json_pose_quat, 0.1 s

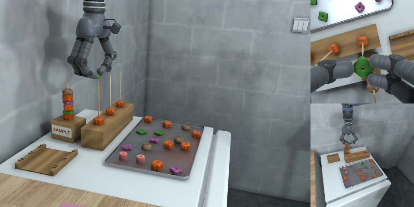R 881 -148 210, 0 -1 -100, 47 88 -1, 20, tips 0 -24 159, 15 19 160, -15 19 160. Base. Camera 625 708 419, 8 -95 -31, -99 -11 6
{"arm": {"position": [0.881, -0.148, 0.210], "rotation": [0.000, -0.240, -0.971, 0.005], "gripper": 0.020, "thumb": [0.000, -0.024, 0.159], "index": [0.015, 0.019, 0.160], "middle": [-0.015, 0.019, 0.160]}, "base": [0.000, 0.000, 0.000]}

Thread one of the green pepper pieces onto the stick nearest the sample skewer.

{"arm": {"position": [0.876, -0.146, 0.209], "rotation": [0.001, -0.240, -0.971, 0.005], "gripper": 0.006, "thumb": [0.000, -0.018, 0.157], "index": [0.015, 0.015, 0.159], "middle": [-0.015, 0.014, 0.158]}}
